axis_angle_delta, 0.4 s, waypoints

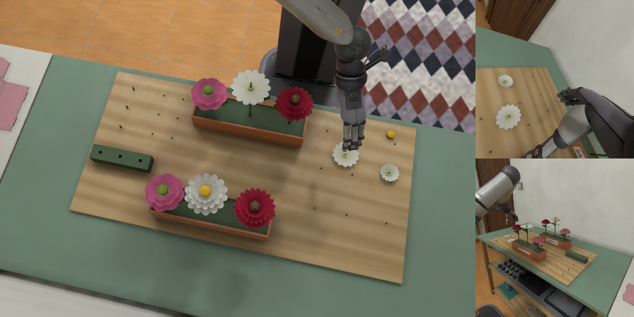R 460 88 973, -1 -1 -100, 94 35 -1, 81, tips 13 -18 99, 18 97 100, 3 97 101, -10 98 98. Base. Camera 886 -65 1859, -31 -8 -95, -21 98 -1

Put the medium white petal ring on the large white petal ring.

position: 0.3 3.5 -12.6; rotation: 0.01 -0.02 -1.00 13.3; thumb: 0.0 0.0 0.0; index: 0.0 0.0 0.0; middle: 0.0 0.0 0.0; ring: 0.0 0.0 0.0
